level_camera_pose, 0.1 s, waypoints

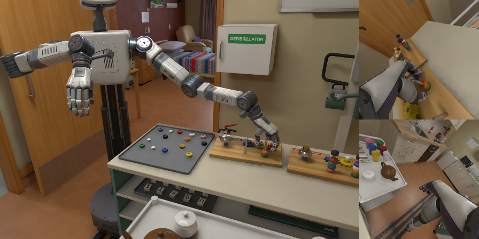R -332 311 874, 0 100 0, 12 0 -99, 96, tips 15 -12 123, 21 106 124, 4 106 125, -13 107 122, -28 104 102. L 371 569 1020, 0 100 0, -85 0 53, 40, tips 15 -19 124, 24 -74 125, 7 -74 125, -10 -41 65, -22 -39 58. Base. Camera 640, -1 39 92, 100 2 0
R417578469500600500512500401096t500500500i500500500m500500500r500500500l500500500 L593642505500600500415500553040t500500500i500500500m500500500r500500500l500500500 B500500500

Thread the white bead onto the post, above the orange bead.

L592629505500600500415500553041t499501500r500501501l501500501
